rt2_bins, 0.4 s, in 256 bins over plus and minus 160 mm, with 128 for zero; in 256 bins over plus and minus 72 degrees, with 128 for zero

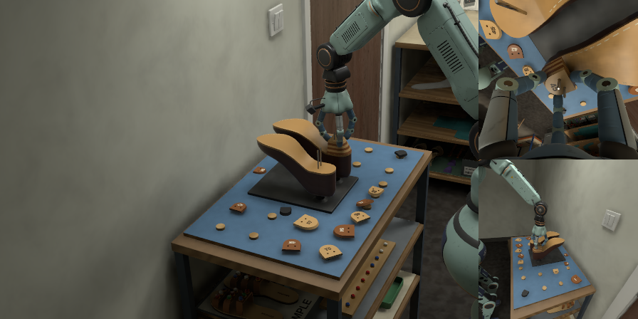R 459 -176 166, -5 2 -100, 51 -86 -4, 44, tips 0 -30 147, 26 15 146, -25 14 146. Base. Camera -193 1382 1001, 48 -75 -47, -86 -50 -7

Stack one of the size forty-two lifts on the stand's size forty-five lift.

0 128 128 130 128 128 128 167 128 127 128 128 128 128 127 129 128 128 128 128
